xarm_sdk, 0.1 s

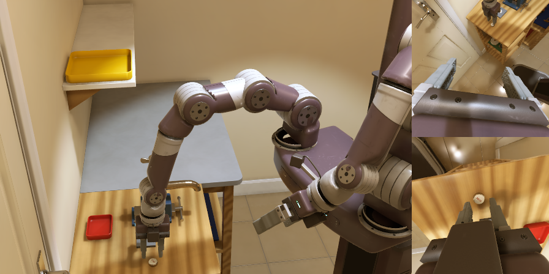R 498 -229 828, 6 -1 -100, 96 -28 6, 38. L 321 118 1150, 46 -49 -74, -89 -29 -36, 94. Base. Camera 809 804 1871, -36 -77 -52, -91 42 0
right.set_servo_cartesian([498.5, -228.8, 828.4, 176.4, -0.3, 73.9])
right.set_gripper_position(342)
left.set_servo_cartesian([321.3, 118.2, 1150.1, -153.9, -34.3, -87.6])
left.set_gripper_position(850)
base.move(0.0, 0.0, 0.0)

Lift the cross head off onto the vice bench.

right.set_servo_cartesian([500.8, -229.2, 856.4, 169.6, -2.3, 72.6])
right.set_gripper_position(468)
left.set_servo_cartesian([320.6, 118.4, 1150.3, -153.8, -34.3, -87.6])
base.move(-0.2, -0.1, 0.0)
